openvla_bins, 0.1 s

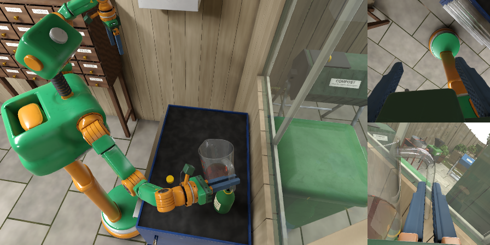R 159 180 706, 93 -18 31, 36 40 -84, 9. L -306 -345 1019, 1 62 79, 59 63 -50, 80. Camera 976, -1 -61 -79

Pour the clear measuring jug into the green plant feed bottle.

129 142 116 120 136 136 1 128 128 128 128 128 128 255
